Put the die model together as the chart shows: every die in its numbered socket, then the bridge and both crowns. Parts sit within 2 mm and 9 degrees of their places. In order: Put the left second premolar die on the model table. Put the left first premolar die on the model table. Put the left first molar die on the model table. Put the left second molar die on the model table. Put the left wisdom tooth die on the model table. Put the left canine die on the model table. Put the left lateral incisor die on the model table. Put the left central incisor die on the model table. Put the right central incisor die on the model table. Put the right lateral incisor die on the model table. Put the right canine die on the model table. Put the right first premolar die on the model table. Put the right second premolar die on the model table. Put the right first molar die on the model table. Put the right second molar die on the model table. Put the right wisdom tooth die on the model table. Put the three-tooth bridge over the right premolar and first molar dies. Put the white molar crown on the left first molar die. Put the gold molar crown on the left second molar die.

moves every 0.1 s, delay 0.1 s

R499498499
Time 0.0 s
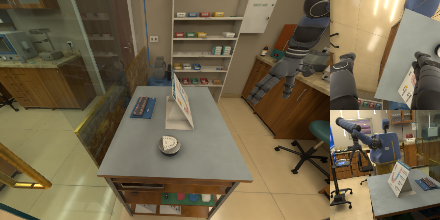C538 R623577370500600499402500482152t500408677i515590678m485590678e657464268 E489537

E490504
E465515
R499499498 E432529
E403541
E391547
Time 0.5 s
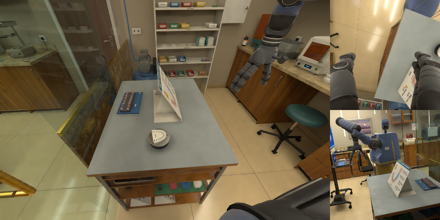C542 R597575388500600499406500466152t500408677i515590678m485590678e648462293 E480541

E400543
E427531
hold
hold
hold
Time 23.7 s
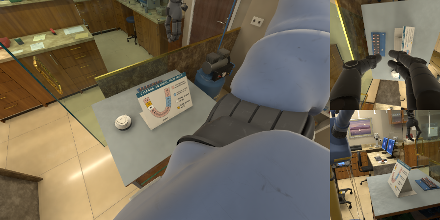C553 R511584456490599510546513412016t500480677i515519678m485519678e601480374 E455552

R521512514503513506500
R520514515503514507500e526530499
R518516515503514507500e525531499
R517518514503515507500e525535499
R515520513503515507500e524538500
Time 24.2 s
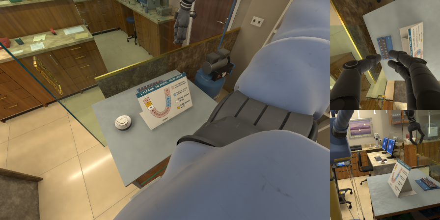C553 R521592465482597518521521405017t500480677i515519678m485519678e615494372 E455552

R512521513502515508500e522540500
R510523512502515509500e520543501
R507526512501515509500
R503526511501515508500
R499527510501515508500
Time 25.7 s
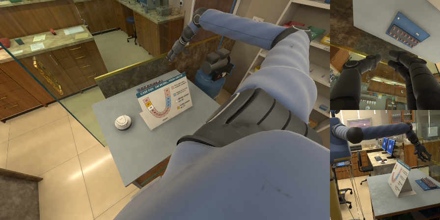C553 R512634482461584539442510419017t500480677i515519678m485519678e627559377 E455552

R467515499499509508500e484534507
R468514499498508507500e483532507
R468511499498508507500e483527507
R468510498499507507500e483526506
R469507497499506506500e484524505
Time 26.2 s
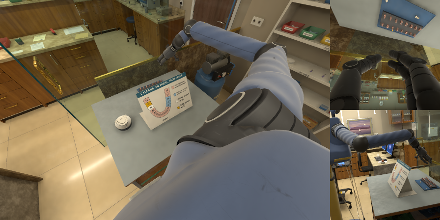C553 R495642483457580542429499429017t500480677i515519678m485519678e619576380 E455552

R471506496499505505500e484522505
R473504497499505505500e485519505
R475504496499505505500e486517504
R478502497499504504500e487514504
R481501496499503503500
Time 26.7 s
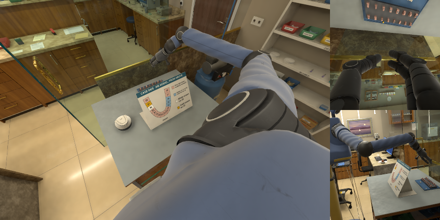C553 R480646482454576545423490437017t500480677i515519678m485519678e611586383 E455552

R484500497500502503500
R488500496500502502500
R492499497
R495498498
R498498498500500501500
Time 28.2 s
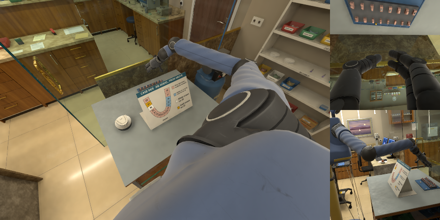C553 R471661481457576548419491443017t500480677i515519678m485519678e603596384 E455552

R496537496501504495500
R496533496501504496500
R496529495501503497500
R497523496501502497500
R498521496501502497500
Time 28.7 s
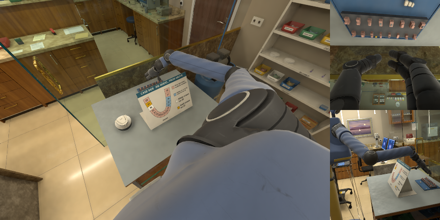C553 R469681479466579551415498447017t500480677i515519678m485519678e596607383 E455552

R498516497501502498500
R498512497
R499507498501501499500
R500504498
R500501498
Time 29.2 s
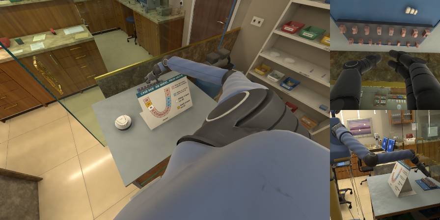C553 R468687479469579553414500449017t500480677i515519678m485519678e594610382 E455552

hold
hold
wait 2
R501497502
R502496504500499500500
R502496504500498500500
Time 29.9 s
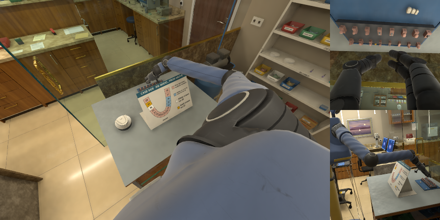C553 R468687480469579553414500449017t500480677i515519678m485519678e594610382 E455552

R502497502499495501500
R502497502498491501500
R502497502497486502500
R502497503496483502500
R503497504496481502500
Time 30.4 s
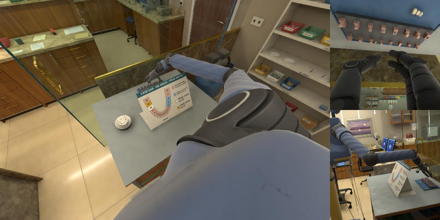C553 R469687481458580542425496434017t500480677i515519678m485519678e596607383 E455552

R502498504495480502500
R502498503495480502500
R502499502495481501500
R501500502495481500500
R501500503495480500500
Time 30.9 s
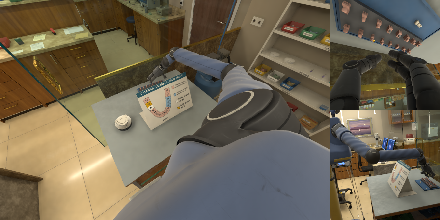C553 R470687483446581521450488414017t500480677i515519678m485519678e593604386 E455552

R501500503495480500500
R501500502495481499500
R500501501495481499500
R500501501495483498500
R499501501496484498500
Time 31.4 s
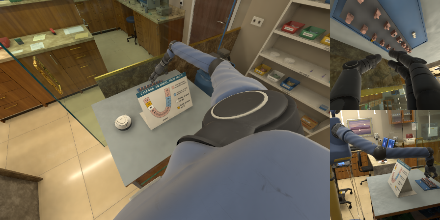C553 R470689484443582494482480404017t500480677i515519678m485519678e575601394 E455552

R499500500497486498500
R500500498497488498500
R499502496497490498500
R499501495497491498500e420474512
R498500494498493498500e430474508
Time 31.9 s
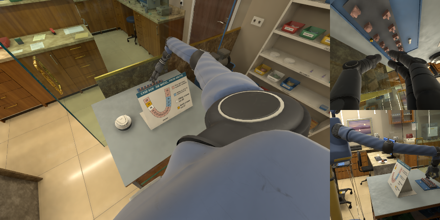C553 R470691484447581476504474404017t500480677i515519678m485519678e549593402 E455552

R500497496500495498500e444480505
R502495496501497498500e455487503
R501493498501497498500e472487501
R500494496500497498500e490487501
R502499490499496498500e498491502
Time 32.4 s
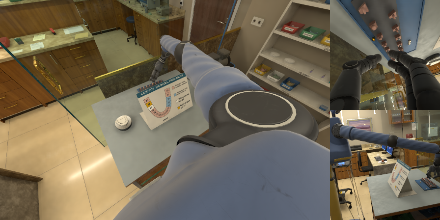C553 R470690486450582471511473404017t500480677i515519678m485519678e527583405 E455552

R503502489499496499500e488497500
R502502492499496499500
R499501494499497499500
R499501495
R501503494
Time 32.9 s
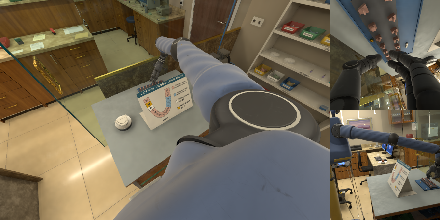C553 R470691485454582466517470406017t500480677i515519678m485519678e522580405 E455552

R502502495
R502501495
hold
hold
hold
hold
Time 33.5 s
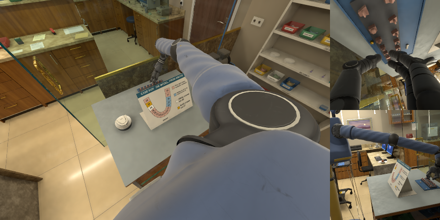C553 R471693485454582466517470406017t500480677i515519678m485519678e522581405 E455552

R500499494
R500501494
R500505494501501501500
R500507495
R501508495
R500506494
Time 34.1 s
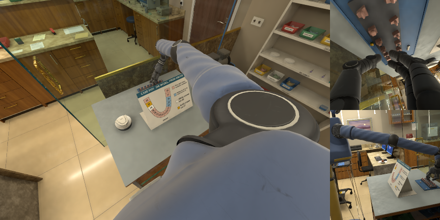C553 R471695485453582467516471406017t500480677i515519678m485519678e522583404 E455552

R500505495501501500500
R500503495
R501501495
R501499495
hold
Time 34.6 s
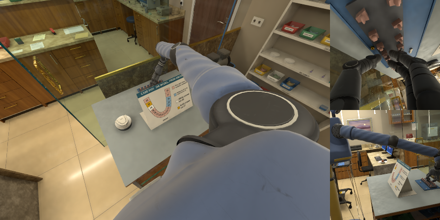C553 R470699484453582467516471405017t500480677i515519678m485519678e521585404 E455552

R500498495t500504500i500497500m500497500
Rt500505500i500496500m500496500
Rt500505500i500496500m500496500
Rt500505500i500496500m500496500
R500497495t500501500i500499500m500496500
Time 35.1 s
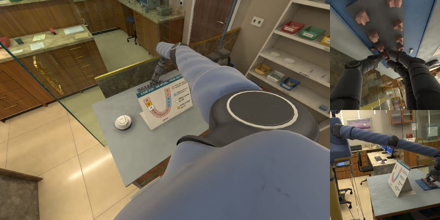C553 R470699484453582467516471405010t500484677i515516678m485515678e521585404 E455552

Ri500500499m500496500
Ri500500499m500496500
Rm500495500
hold
Rt500504498i500498499m500500499
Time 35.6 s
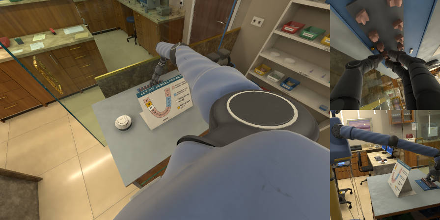C553 R470699484453582467516471405006t500484677i515517678m485509678e521585403 E455552

Rt500506498i500496499m500499499
hold
hold
Ri500495499
Ri500494498
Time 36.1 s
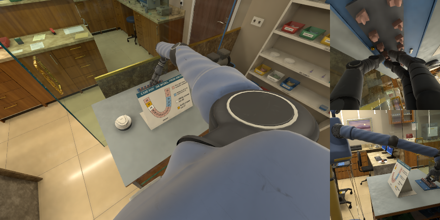C553 R470699485453582467516471405003t500487676i515517678m485508677e521585403 E455552

R501496493e494506498
R501496492
hold
R500497494500500500500t500503499i500496499
Rt500502499i500497499m500501500
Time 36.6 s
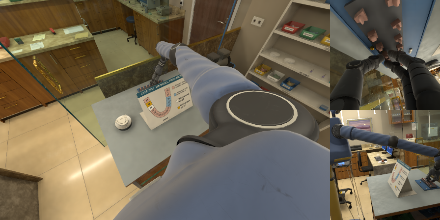C553 R471699484453582468516472405003t500486676i515516678m485507677e521586403 E455552

hold
R501496494
R501495494
R501493495
R500490495
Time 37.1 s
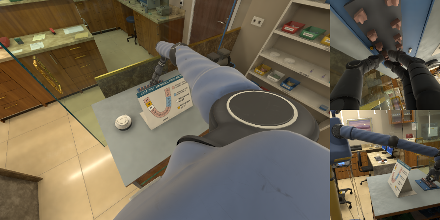C553 R470698484453582467516471406004t500486676i515516678m485508677e521585403 E455552

R501486494e508493503
R501482494i500499500e518487505
R500478492500501500500t500501500e529482506
R496476489501502499500t500503501i500497501m500498501e535483507
R491476484502503497500e542486503
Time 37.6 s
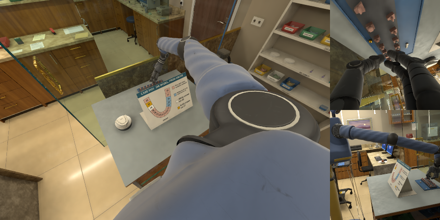C553 R470691483453582468515471405000t500488676i515514677m485508677e531579406 E455552

R485479479503504495500t500503501i500496501
R478481474504506494500i500495500
R472483471505508492500t500501500i500499500
R480489480503506494500t500504498i500497498m500497499
R491494491t500505498
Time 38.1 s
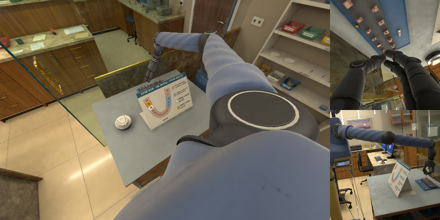C553 R460682473460589479502478403000t500492677i515509678m485507678e557572406 E455552

Rt500505498i500497499m500496499
R501499499500500501500t500503499i500499500m500497499
Rt500501499m500498499
Rt500501500i500501500
Ri500499500
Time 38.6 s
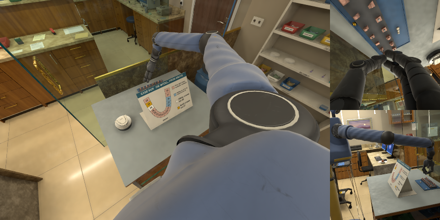C553 R459682472460589479501478403000t500493676i515508677m485506678e558572406 E455552

Rt500502499
Ri500499500
Rt500501499
hold
Rt500502499
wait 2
R502499500t500499500i500502500m500501500
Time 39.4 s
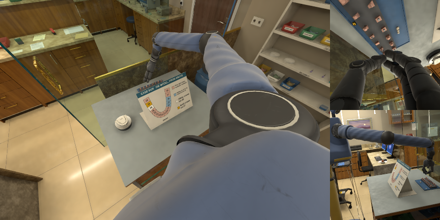C553 R459682473460589479501478403000t500493676i515508678m485506678e558572406 E455552

R504500503t500492500i500507500m500508500
R509502508499499501500t500488500i500510500m500512500
R512503512498497503500t500489501i500509501
R514505513498496505500
R514506512498495505500m500503500
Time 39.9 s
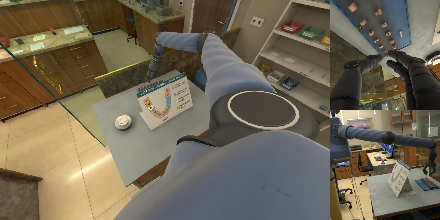C553 R463683477458588476504476403013t500481676i515517678m485517678e555573406 E455552

R514507511497495504500
R510507509497496504500t500499500i500501500e448506502
R508508505498497503500e449508501
R508507504498497502500e448508498
R505507501499498502500e454513496
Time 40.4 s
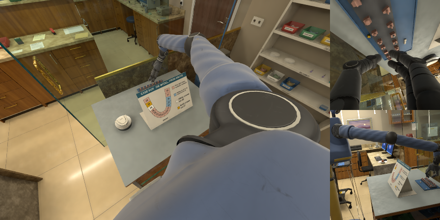C553 R469688483453583468514471405017t500480677i515519678m485519678e540575407 E455552

R503506500e465514496
R503506496e476513497
R501504495e483509497
Re489506499
hold
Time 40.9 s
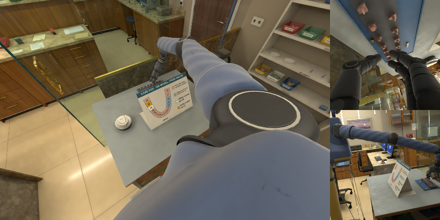C553 R470692485453582467515471406017t500479677i515519678m485519678e529578406 E455552

hold
R501498494500500500500
hold
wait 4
R501499495
hold
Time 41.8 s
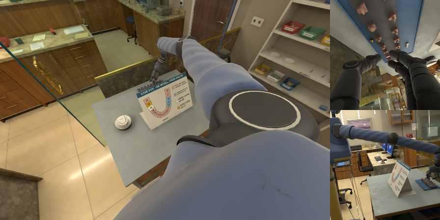C553 R470691485453582467516471406017t500479677i515519678m485519678e529578406 E455552

hold
hold
R501500494500501500500
R501502494500502500500
R502507494500504500500
R502509494501505500500e509511499
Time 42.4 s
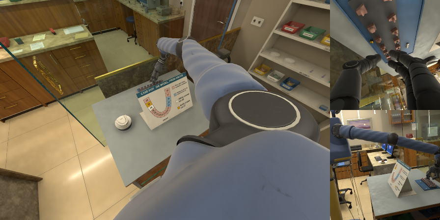C553 R470693485452582467515471406017t500479677i515519678m485519678e529579406 E455552

R502509495501505500500e511509499
R501507495e503506499
R500506495500502500500e492508498
R499505495e486509498
R499503496e484509497
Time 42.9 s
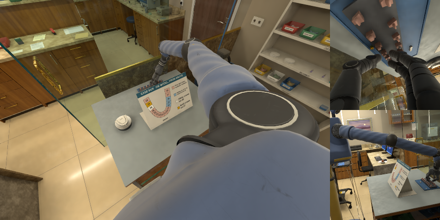C553 R471698484451582470509471405017t500479677i515519678m485519678e536581406 E455552

R500501496e485507497
Re486506498
hold
hold
hold
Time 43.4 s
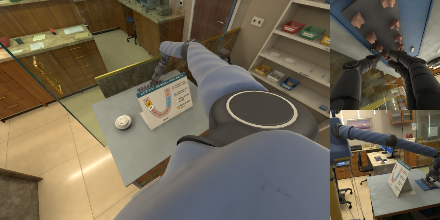C553 R471699484451582471508471405017t500479677i515519678m485519678e536582405 E455552

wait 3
R500499495
hold
R500498495
hold
hold
Rt500506500i500494500m500496500
hold
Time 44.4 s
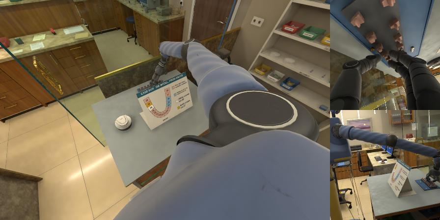C553 R470699484451582471508471405015t500480677i515518678m485518678e536582405 E455552

Ri500494500m500496501
Rt500501499i500499499m500496500
Ri500499499m500495500
Rm500494500
Rm500495500
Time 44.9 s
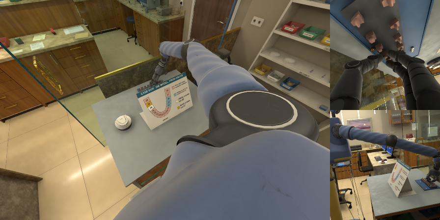C553 R470699484451582471508471405008t500484676i515516678m485512678e536582405 E455552

Rm500500499
Rt500503499i500496499m500499499
Rt500505498i500495498m500499498
Rt500503499i500497499m500499500
hold
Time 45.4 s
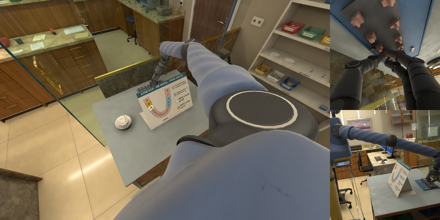C553 R470699484451582471508471405005t500485676i515515678m485509677e536582405 E455552

Rt500501500i500497499
hold
hold
R500497496
R500495496
